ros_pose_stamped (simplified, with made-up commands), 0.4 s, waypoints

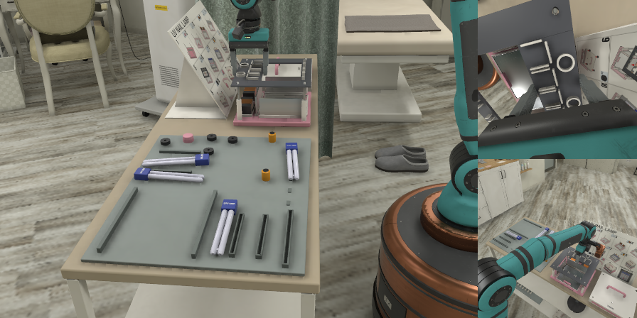R 700 165 129, 0 0 -100, 91 41 1, 80. Camera -35 1363 610, 48 -73 -48, -85 -53 -5
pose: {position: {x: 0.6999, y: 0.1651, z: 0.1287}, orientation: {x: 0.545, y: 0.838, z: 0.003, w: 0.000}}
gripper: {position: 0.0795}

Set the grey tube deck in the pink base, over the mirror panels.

pose: {position: {x: 0.7002, y: 0.1646, z: 0.1170}, orientation: {x: 0.545, y: 0.838, z: 0.002, w: -0.001}}
gripper: {position: 0.0695}
